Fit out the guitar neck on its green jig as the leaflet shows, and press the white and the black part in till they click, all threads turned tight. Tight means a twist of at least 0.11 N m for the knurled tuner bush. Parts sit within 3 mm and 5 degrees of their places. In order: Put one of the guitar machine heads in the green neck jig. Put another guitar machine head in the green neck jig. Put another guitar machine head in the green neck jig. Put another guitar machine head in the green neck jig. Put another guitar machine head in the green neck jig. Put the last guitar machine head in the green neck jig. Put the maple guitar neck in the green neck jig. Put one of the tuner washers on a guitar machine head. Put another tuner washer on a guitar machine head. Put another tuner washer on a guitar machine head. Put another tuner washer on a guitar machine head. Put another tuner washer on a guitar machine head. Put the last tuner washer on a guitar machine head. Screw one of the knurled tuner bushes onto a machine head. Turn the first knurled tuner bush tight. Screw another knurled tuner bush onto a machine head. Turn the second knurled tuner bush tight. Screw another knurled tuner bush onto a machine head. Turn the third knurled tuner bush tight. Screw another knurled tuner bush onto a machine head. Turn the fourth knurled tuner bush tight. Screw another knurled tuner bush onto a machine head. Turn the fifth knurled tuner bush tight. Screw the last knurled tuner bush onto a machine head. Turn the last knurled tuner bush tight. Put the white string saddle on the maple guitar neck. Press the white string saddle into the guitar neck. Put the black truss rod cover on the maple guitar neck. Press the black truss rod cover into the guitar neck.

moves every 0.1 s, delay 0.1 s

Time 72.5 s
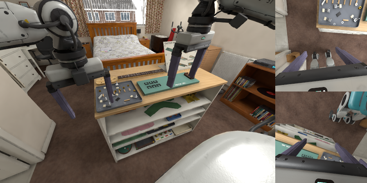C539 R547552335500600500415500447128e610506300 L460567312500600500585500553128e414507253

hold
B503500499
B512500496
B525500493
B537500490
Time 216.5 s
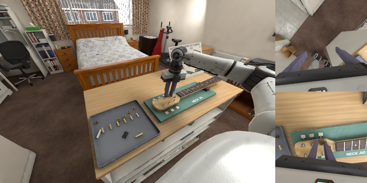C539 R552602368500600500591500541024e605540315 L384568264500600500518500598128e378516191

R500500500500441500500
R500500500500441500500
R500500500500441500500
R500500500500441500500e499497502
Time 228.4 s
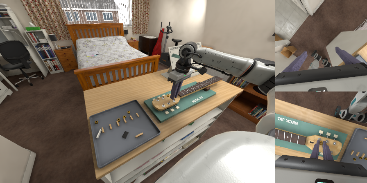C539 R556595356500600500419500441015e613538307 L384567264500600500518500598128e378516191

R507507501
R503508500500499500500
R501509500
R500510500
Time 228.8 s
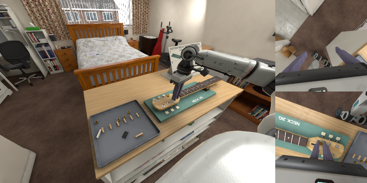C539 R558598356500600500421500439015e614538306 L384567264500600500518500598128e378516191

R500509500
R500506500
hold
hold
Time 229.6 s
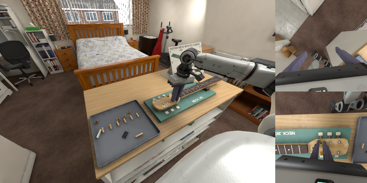C539 R559601356500600500400500491015e614539306 L384567264500600500518500598128e378516191

R500502500500559500500
R500502500500559500500
R500502500500559500500
R500502500500559500500
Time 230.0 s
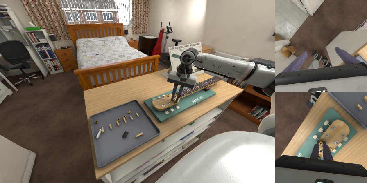C539 R559601356500600500430500571015e614539306 L384567264500600500518500598128e378516191

R500502500500559500500
R500502500500559500500
R500502500500559500500
R500502500500558500500e501497500
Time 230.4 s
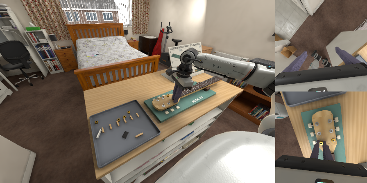C539 R559601356500600500510500600015e614539306 L384567264500600500518500598128e378516191

R500502500500558500500
R500502500500559500500
R500502500500559500500
R500502500500559500500
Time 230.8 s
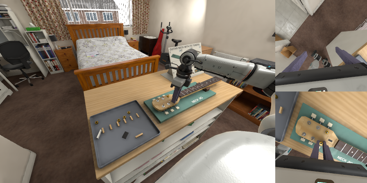C539 R559602356500600500583500556015e614539306 L384568264500600500518500598128e378516191

R500502500500559500500
R500502500499559500500
R500502500499558500500
R500502500500558500500
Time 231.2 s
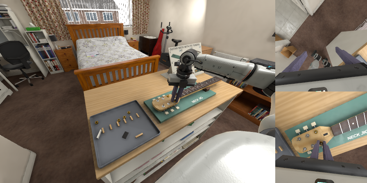C539 R559602356500600500596500472015e614539306 L384568264500600500518500598128e378516191

R500501500500559500500
R500501500499559500500
R500501500499559500500
R500501500500558500500
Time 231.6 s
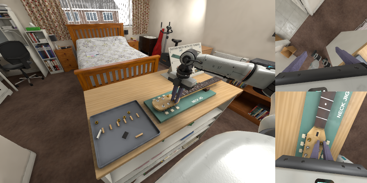C539 R559602356500600500539500408015e614539306 L384568264500600500518500598128e378516191

R500501500500558500500
R500501500499555500510
R500501500499539500500
R500501500500517500500
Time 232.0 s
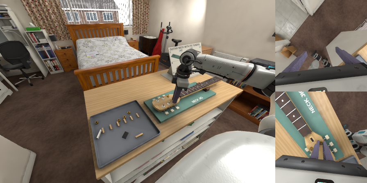C539 R559602356500600500466500406020e614540306 L384568264500600500518500598128e378516191

R500501500500484500500
R500500500500456500500
R500499500500444500500
R500500500500442500500
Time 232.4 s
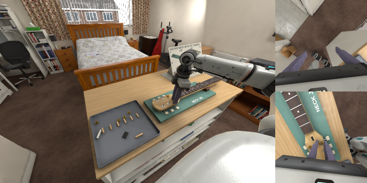C539 R559602356500600500515500401025e614540306 L384568264500600500518500598128e378516191

R500500500500441500500
R500500500500441500500e501496499 Le501500500
R500500500500442501500
R500499501500440501500
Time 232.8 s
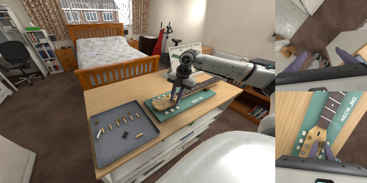C539 R558602356500600500585500448025e614539306 L384568264500600500518500598128e378516191

R500500500500441500500
R500500500500442500500
R500500499500442500500
R500500500500442500500
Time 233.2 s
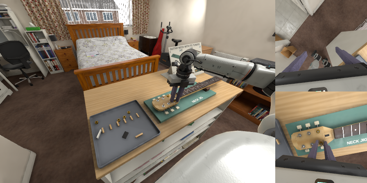C539 R559602356500600500595500533025e614539306 L384568264500600500518500598128e378516191

R500500500500441500500
R500500500500441501500
R500500500500442501500
R500500500500442500500
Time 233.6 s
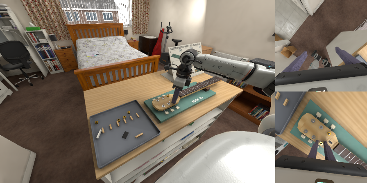C539 R559602356500600500535500594025e614539306 L384568264500600500518500598128e378516191

R500500500500442500500
R500500500500442500500
R500500500500442500500
R500499500500442500500
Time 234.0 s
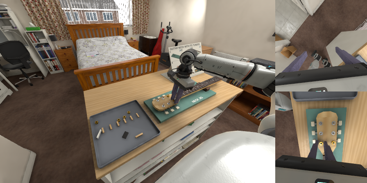C539 R559602356500600500450500587025e614539306 L384568264500600500518500598128e378516191

R500500500500442500500
R500500500500442500500
R500500500500442500500
R500500500500441500500
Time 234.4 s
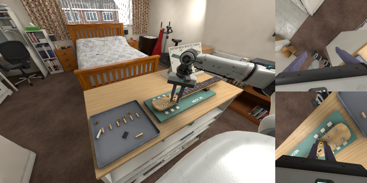C539 R559602356500600500402500518025e614539306 L384568264500600500518500598128e378516191

R500500500500441500500
R500500500500445500475
R500500500500462500500
R500500500500480500500
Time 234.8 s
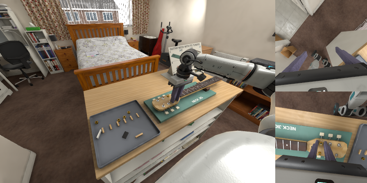C539 R559602356500600500417500445019e614539306 L384568264500600500518500598128e378516191

R500500500500492500500
hold
R500500501500500500500
hold
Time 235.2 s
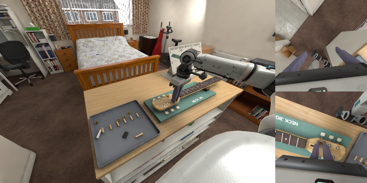C539 R559602356500600500421500439015e614539306 L384568264500600500518500598128e378516191

hold
hold
R500500500500524500500
R500500500500549500500
R500500500500558500500
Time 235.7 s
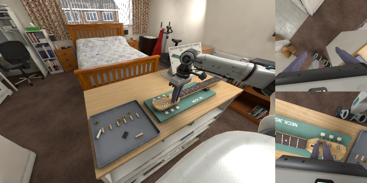C539 R559602356500600500408500460015e614539306 L384568264500600500518500598128e378516191

R500500500500558500500
R500500500500558500500
R500500500500558500500
R500500500500558500500
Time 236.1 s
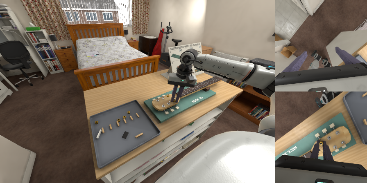C539 R558602356500600500411500545015e614540306 L384568264500600500518500598128e378516191

R500500500500558500500
R500500500500558500500
R500500500500558500500
R500500500500559500500
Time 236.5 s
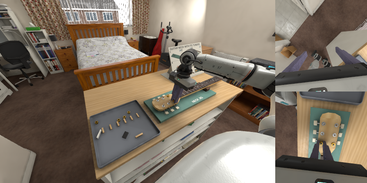C539 R558602356500600500477500597015e614540306 L384568264500600500518500598128e378516191

R500500500500559500500
R500500500500558500500
R500500500500558500500
R500500500500558500500
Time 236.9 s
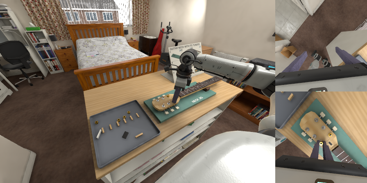C539 R558602356500600500561500580015e614540306 L384568264500600500518500598128e378516191

R500500500500558500500
R500500500500558500500
R500500500500559500500
R500500500500559500500
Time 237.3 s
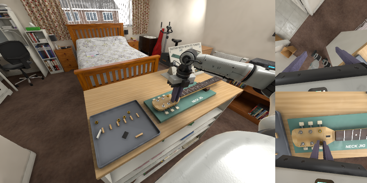C539 R558602356500600500600500504015e614540306 L384568264500600500518500598128e378516191

R500500500500558500500
R500500500500558500500
R500500500500558500500
R500500500500558500500
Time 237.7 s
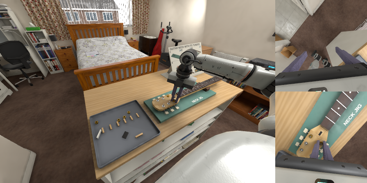C539 R559602356500600500567500426015e614540306 L384568264500600500518500598128e378516191

R500500500500558500500e501497500
R500500500500558500500
R500500500500555500510
R500500500500539500509
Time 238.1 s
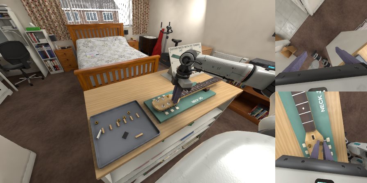C539 R559603356500600500487500401015e614540306 L384568264500600500518500598128e378516191

R500500500500517500500
R500500500500484500500
R500500500500456500500
R500500500500444500500
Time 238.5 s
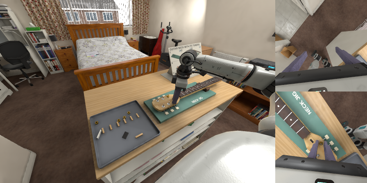C539 R559602356500600500483500402024e614540306 L384568264500600500518500598128e378516191

R500500500500442500500
R500500501500442500500
R500500501500442500500
R500500500500442500500
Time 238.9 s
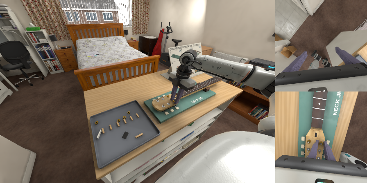C539 R559602356500600500564500423024e614541306 L384568264500600500518500598128e378516191

R500500499500441500500
R500500499500441500500
R500500500500442501500
R500500500500442501500
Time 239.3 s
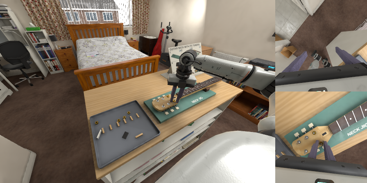C539 R559603356500600500600500501024e614541306 L384568264500600500518500598128e378516191

R500500500500442500500
R500500500500442500500
R500500500500442500500
R500500500500442500500
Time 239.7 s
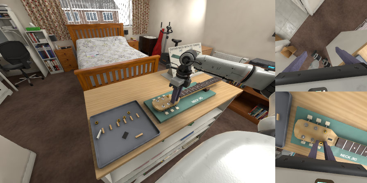C539 R559602356500600500563500577024e614541306 L384568264500600500518500598128e378516191

R500500500500442500500
R500500500500442500500
R500500500500441500500
R500500500500441500500
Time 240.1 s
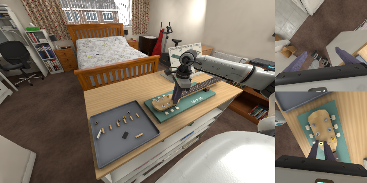C539 R559602356500600500481500598024e614541306 L384568264500600500518500598128e378516191

R500500500500442500500e500496500 Le501500500
R500500500500442500500
R500499501500441501500
R500500500499441500500
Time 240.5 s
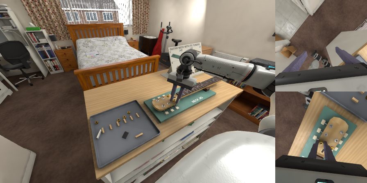C539 R558602356500600500412500548024e614540306 L384568264500600500518500598128e378516191

R500500500500442500500
R500501500500442500500
R500500500500445500476
R500500500500461500500
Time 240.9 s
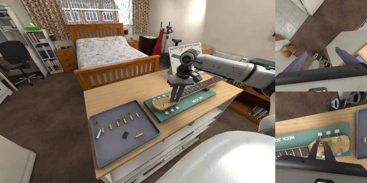C539 R559602356500600499407500464024e614540306 L384568264500600500518500598128e378516191

R500500500500479500500
R500500500501492500500
hold
R500500500500500500500
